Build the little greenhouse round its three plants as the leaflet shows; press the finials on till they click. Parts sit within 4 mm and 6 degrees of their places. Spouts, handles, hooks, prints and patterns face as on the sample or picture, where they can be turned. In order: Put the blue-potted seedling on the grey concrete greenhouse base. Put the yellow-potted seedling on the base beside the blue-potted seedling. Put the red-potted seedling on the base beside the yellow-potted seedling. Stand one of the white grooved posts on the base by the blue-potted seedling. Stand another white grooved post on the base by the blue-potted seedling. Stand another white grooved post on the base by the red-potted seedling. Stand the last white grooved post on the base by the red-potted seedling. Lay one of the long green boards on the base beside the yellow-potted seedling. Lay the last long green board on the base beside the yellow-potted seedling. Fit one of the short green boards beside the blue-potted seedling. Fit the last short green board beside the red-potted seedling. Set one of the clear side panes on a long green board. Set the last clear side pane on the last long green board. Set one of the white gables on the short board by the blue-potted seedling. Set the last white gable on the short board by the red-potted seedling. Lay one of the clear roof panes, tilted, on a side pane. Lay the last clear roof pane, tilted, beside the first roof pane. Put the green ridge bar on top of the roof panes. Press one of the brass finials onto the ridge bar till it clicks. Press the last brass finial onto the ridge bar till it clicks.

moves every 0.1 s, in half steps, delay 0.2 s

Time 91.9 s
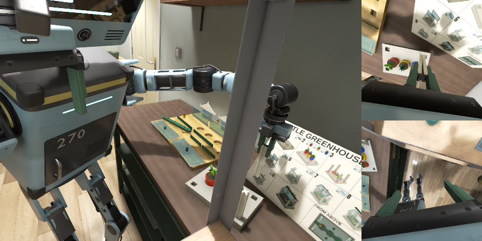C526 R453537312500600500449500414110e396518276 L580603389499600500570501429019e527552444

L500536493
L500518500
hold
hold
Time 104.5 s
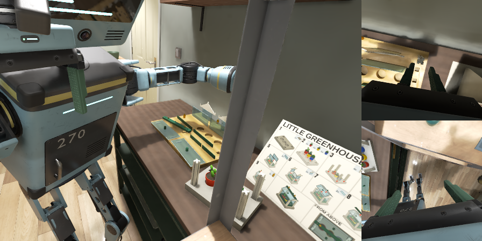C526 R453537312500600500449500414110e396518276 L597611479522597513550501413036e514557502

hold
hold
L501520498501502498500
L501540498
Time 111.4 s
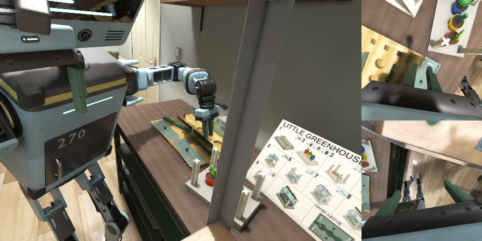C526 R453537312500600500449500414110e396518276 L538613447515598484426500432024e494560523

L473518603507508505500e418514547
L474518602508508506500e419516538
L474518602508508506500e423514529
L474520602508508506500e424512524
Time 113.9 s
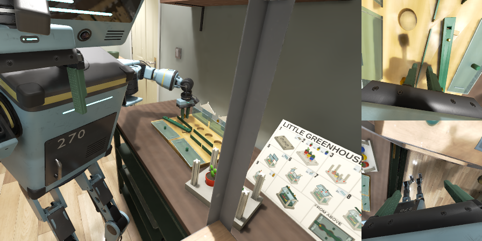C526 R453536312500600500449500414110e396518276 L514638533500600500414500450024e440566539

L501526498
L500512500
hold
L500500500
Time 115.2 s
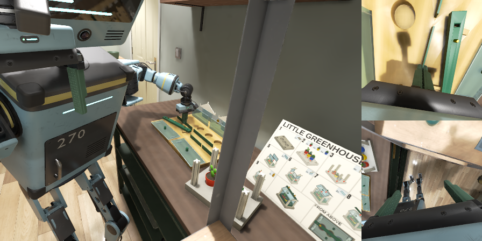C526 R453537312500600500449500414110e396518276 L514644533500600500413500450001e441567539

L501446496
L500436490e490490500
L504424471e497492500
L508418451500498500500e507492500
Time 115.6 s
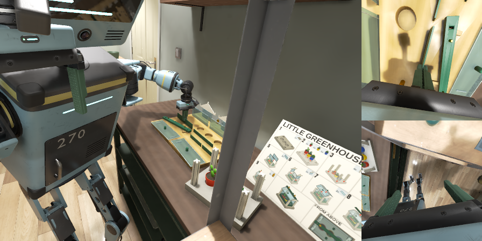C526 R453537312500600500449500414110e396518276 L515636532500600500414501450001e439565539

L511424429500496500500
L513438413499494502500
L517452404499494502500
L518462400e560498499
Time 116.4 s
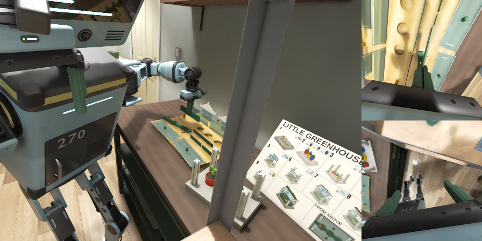C526 R453537312500600500449500414110e396518276 L520611498500600501417501445001e457562538

L518484392500494500500
L518486392499494502500
L518482395497494500500
L517484394498492499500
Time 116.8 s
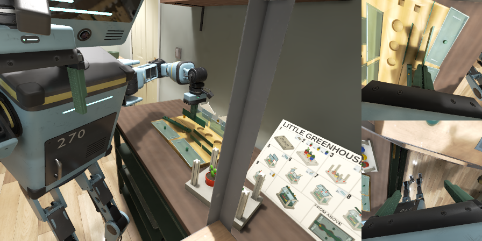C526 R453537312500600500449500414110e396518276 L524608475500600501419501441001e478560533

L518484395498492499500
L518484395500494500500
L518484392500494500500
L517484394498494499500e579488421
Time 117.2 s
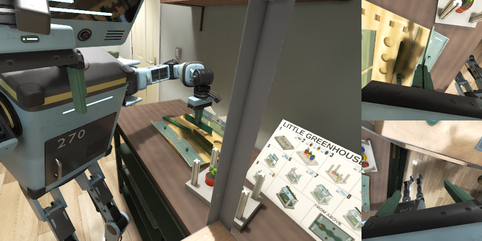C526 R453537312500600500449500414110e396518276 L529604453500600500422500437001e499559520

L517484394498494499500e572484413
L518484395498494499500e565486409
L518486392500494500500e560488403
L518486395500496500500e550484403
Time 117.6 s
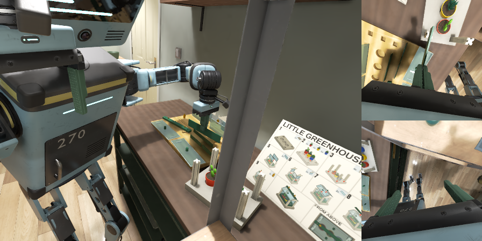C526 R453536312500600500449500414110e396518276 L532601430500600500425500433001e515556501

L519484394498496499500
L517492394498494499500
L517498394
L518504395498496499500
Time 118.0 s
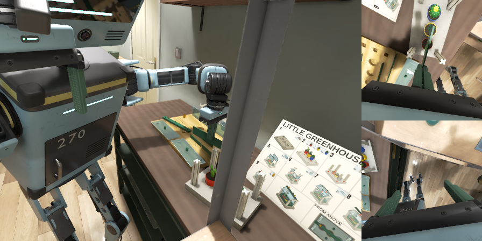C526 R453537312500600500449500414110e396518276 L537598406500600500428500431001e525553479

L515516407
L512526425500498500500
L508530454
L505528479
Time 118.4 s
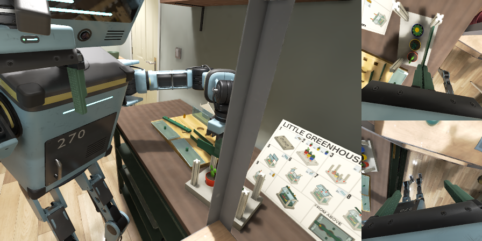C526 R453537312500600500449500414110e396518276 L540600385500600500430500429001e528554459

L502518494498500499500
hold
hold
hold
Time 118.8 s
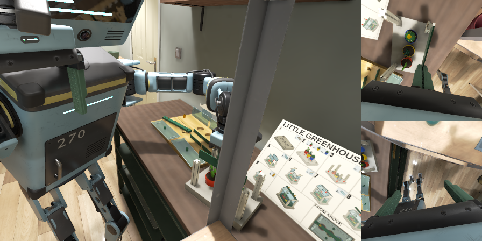C526 R453537312500600500449500414110e396518276 L541605381500600500430500428001e529556456

L500508500502500504500
L500518500505500506500
L500522500
L500518500
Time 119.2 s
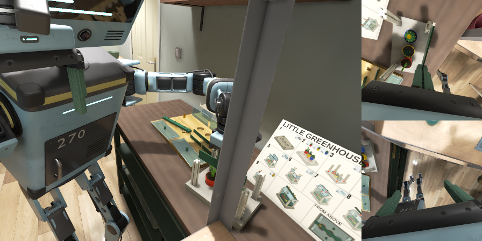C526 R453537312500600500449500414110e396518276 L541606381498600501430499428001e529557455

L501512498
L502508497
L502508497
L501510498
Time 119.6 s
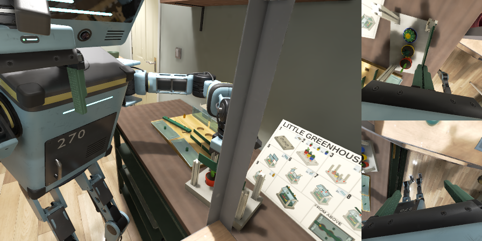C526 R453537312500600500449500414110e396518276 L541610380497600502430500428001e529558455

L499516502497500498500
L498520503495500494500
hold
L500504500498500499500
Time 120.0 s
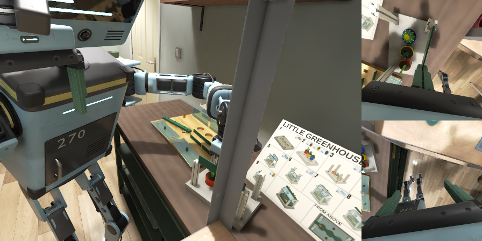C526 R453537312500600500449500414110e396518276 L541613380499600501430500428001e529560456

L500500500
hold
L500502500
L500516500
L500536500
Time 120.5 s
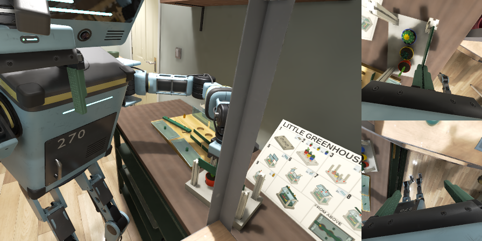C526 R453537312500600500449500414110e396518276 L541614381500600499430500428001e529560457

L500552500
L501560498
L501564498e498522499
L500562500
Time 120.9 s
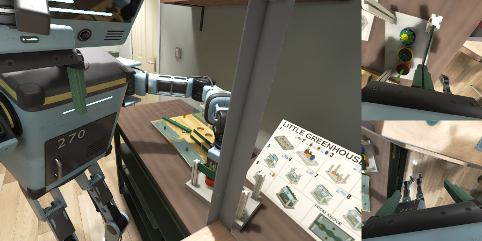C526 R453537312500600500449500414110e396518276 L541622381500600500430500428001e528565456

L500554500
L500546500
L500532500
L500522500
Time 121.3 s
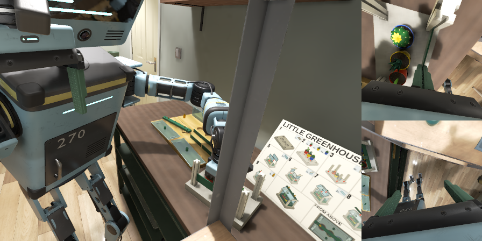C526 R453537312500600500449500414110e396518276 L541635381500600500430500428001e528570456

hold
hold
hold
L500502500500500500511
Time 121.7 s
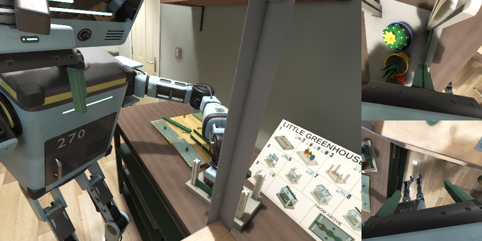C526 R453537312500600500449500414110e396518276 L541639381500600500430500429001e528571455

hold
hold
hold
L500488500
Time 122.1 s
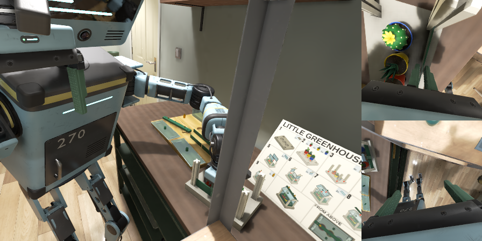C526 R453537312500600500449500414110e396518276 L541639381500600500430500429012e528571455

L500472500
L500450503500500500511
L499432509500502500500
L500418524
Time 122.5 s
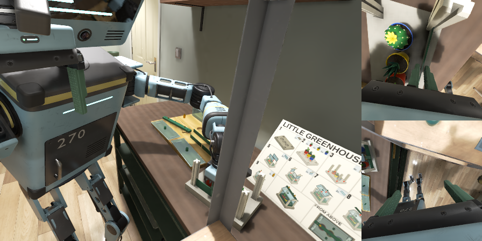C526 R453537312500600500449500414110e396518276 L541635381500600500430500429012e528568456

L500416549500504500500
L501426572500506500500
L501444589502506501500
L499462598502506501500
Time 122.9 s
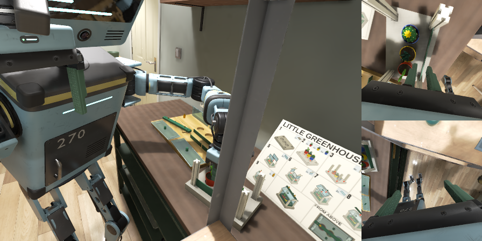C526 R453537312500600500449500414110e396518276 L541618388501600499428500430023e528561466

L499478605502508501500e475486597
L499490608502508501500e468490597
L501498609500508500500
L499504608500508500500
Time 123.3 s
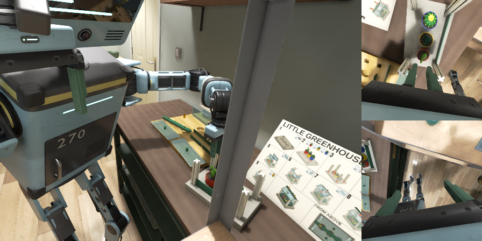C526 R453537312500600500449500414110e396518276 L541610409500600500425500434023e522558487

L499508608502508501500
L501510609502508501500
L501510609502508501500
L499510608500508500500
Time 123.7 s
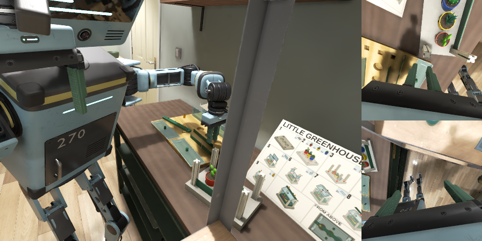C526 R453537312500600500449500414110e396518276 L541611433500600500421500439023e511559507

L499510608500508500500
L501514606502508501500
L501520606502508501500
L500528603500506500500
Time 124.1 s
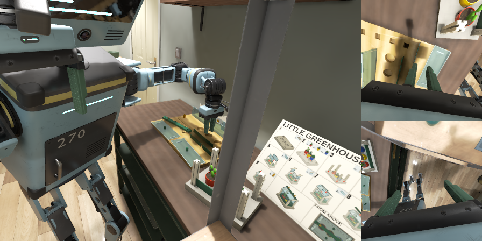C526 R453537312500600500449500414110e396518276 L540613457500600500417500444023e496560522

L500534603500506500500
L500546593503506500500e445504532
L501558574501504498500e462508519
L501558550500504500500
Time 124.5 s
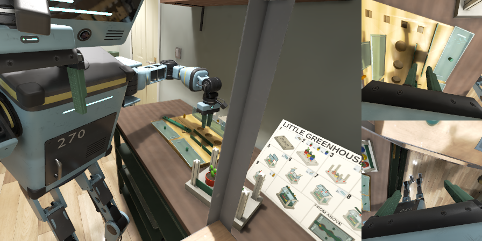C526 R453537312500600500449500414110e396518276 L540620479500600500414500448023e482560531

L500548527
L500532510
L502512501
hold
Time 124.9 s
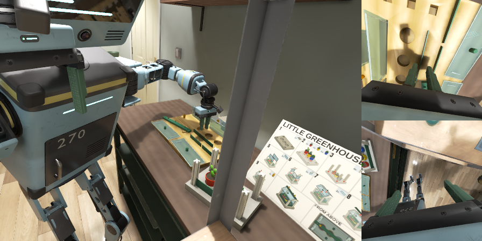C526 R453537312500600500449500414110e396518276 L540631489500600500413500450023e479560532

hold
L500518500
L501536498
L501546498
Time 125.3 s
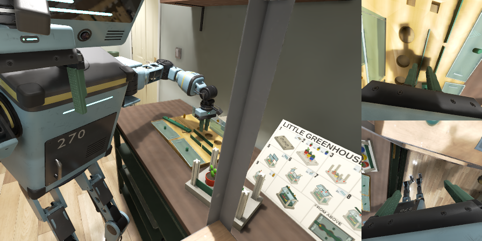C526 R453537312500600500449500414110e396518276 L540632489500600500413500450023e479560532

L501546498
L500540500
L500528500
L499514502
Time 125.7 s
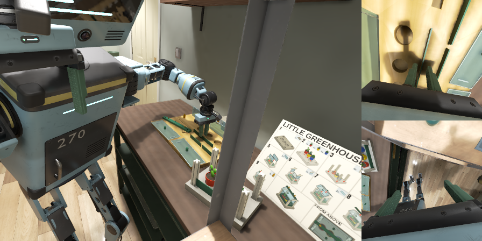C526 R453537312500600500449500414110e396518276 L540642488500600501413500450023e482561531

hold
L500500500
L500500500498500499476
hold
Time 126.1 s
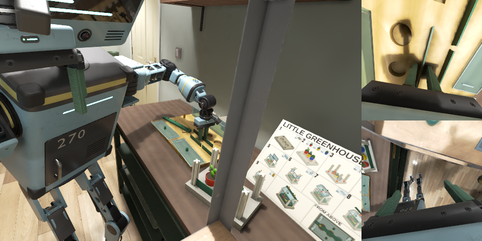C526 R453537312500600500449500414110e396518276 L540644489500600501413500450023e483561530

L500500500
hold
hold
hold
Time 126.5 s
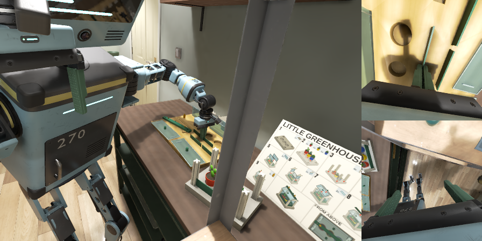C526 R453537312500600500449500414110e396518276 L540645489501600500413501450002e482561531

L500482500
L500464497
L503450490500498500500
L505442476
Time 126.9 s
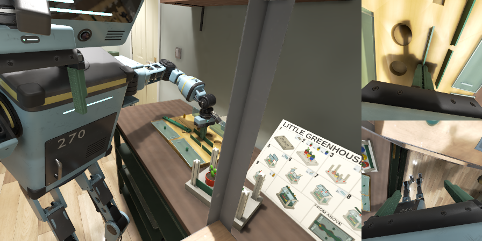C526 R453537312500600500449500414110e396518276 L540641488501600500413501450001e481560531

L512440452502496501500
L518440427502494501500
L522444410500492500500
L523450406500492500500
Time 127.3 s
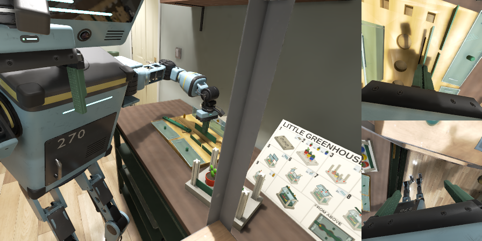C526 R453537312500600500449500414110e396518276 L543628479500600500415501448001e486560529

L523456406500490500500
L524458404500490500500
L524462401498490499500e569488438
L524464401498490499500e565484433
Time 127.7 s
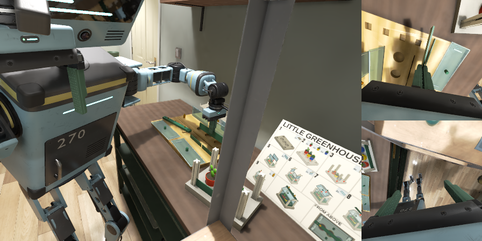C526 R453537312500600500449500414110e396518276 L548618458500600501419500442001e501561518

L525462403498490499500
L524466401499490502500
L525466400500490500500
L525468400500490500500
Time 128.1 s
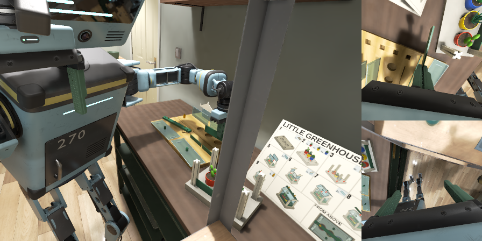C526 R453537312500600500449500414110e396518276 L553610437500600500423500436001e514558503

L525470400498490499500
L524476401498492499500
L522484407498494499500
L520494421500494500500
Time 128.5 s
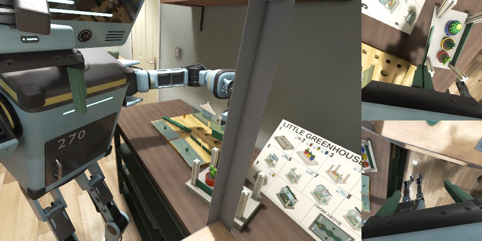C526 R453537312500600500449500414110e396518276 L559604415500600499428500430001e524555483

L514508446
L506516470
L503512490
L501504498
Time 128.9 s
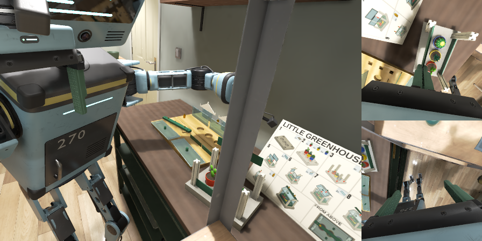C526 R453537312500600500449500414110e396518276 L562605402500600500430500429001e527556471

hold
hold
L500508500503500502500
L502514501507500505500
L500518500
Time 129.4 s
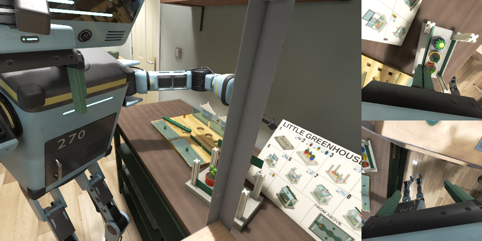C526 R453537312500600500449500414110e396518276 L562606402500600500430500429001e527556470

L500518500
L502514501
L504508498
L502508497
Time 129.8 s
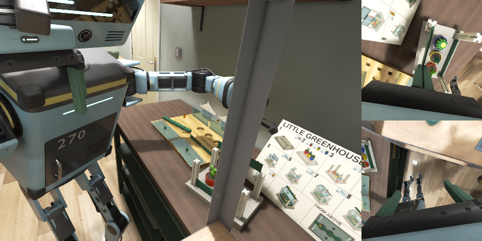C526 R453537312500600500449500414110e396518276 L562610402498600502430500429001e528557469

L501512498
L499516502497500498500
L498518503493500495500
L498512503
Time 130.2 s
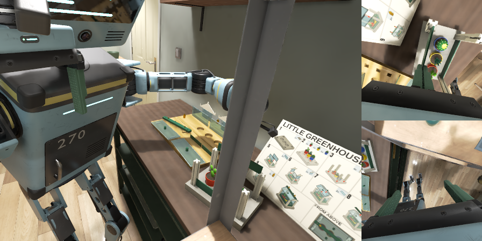C526 R453537312500600500449500414110e396518276 L563612402498600502430500429001e528559469

hold
hold
L500518497
L501536498
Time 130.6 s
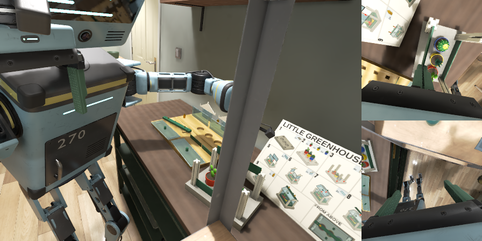C526 R453537312500600500449500414110e396518276 L562614402500600499430500429001e527559471

L500552500
L500560500e498518499
L500564500
L501562498498500499500
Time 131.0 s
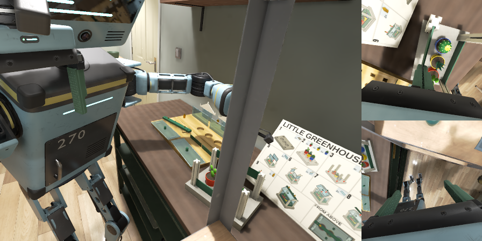C526 R453537312500600500449500414110e396518276 L562622402500600500430500429001e527563471

L500558500
L500546500
L500532500
L500520500
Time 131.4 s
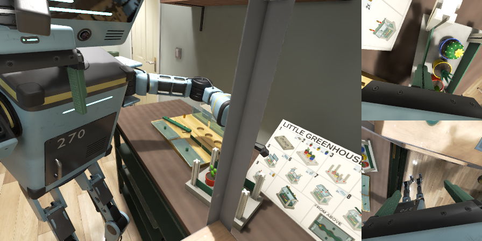C526 R453537312500600500449500414110e396518276 L562635402500600499430500429001e527568470

L500510500
hold
hold
L500502500500500500511
